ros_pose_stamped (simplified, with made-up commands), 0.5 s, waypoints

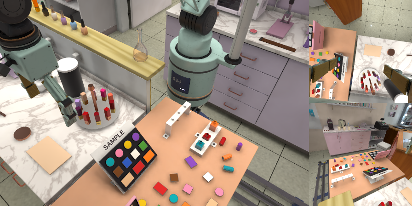R 830 -51 319, 0 0 -100, 0 -100 0, 176. Base. Camera 1023 491 854, -55 -42 -72, -61 79 1
pose: {position: {x: 0.8302, y: -0.0505, z: 0.3186}, orientation: {x: 1.000, y: 0.000, z: 0.000, w: 0.000}}
gripper: {position: 0.1760}
base: {forward: 0.0000, left: 0.0000, turn_left: 0.000}

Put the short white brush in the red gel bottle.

base: {forward: 0.0000, left: -0.0157, turn_left: 0.041}
